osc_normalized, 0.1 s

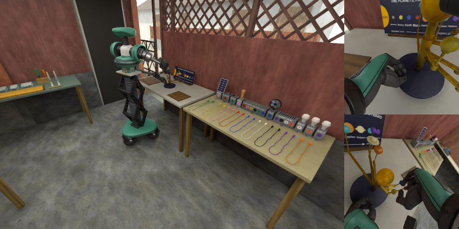R 419 -268 997, -1 1 -100, 22 -98 -1, 4, tips 17 33 106, 18 61 107, 7 43 71, -10 40 63, -21 39 57. L 455 -199 840, 13 -52 -84, -97 -25 0, 6, tips 15 -36 124, 24 -57 125, 6 -56 125, -10 -41 66, -22 -39 60. Base. Camera -1256 -1616 1659, 68 51 -53, 60 -80 -1

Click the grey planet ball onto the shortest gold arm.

[-0.044, -0.124, -0.016, -0.004, -0.002, 0.020, 0.78, 0.000, 0.000, 0.000, 0.000, 0.000, 0.000, 0.005, 0.001, 0.029, 0.000, 0.000, 0.000, 0.000, 0.000, 0.000, 0.000, 0.000, 0.000, 0.000, 0.000, 0.000, 0.78, 0.000, 0.000, 0.000, 0.000, 0.000, 0.000, 0.000, 0.000, 0.000, 0.000, 0.000, 0.000, 0.000, 0.000, 0.000, 0.000, 0.000, 0.000]
